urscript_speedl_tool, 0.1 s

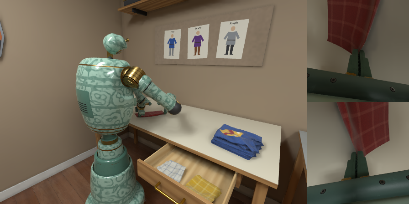R 105 495 1288, -17 84 52, -23 -55 80, 2. L -128 493 1218, -18 84 52, 25 55 -80, 2. Base. Camera 1320, 0 29 96, 100 1 0

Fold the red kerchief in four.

speedl(in_tool([-0.001, -0.016, -0.005, -0.11, 0.03, 0.02]), a=5) # right
rq_move(255) # right
speedl(in_tool([0.001, 0.021, -0.002, 0.10, 0.01, -0.01]), a=5) # left
rq_move(255) # left
set_base([0.000, 0.000, 0.00])
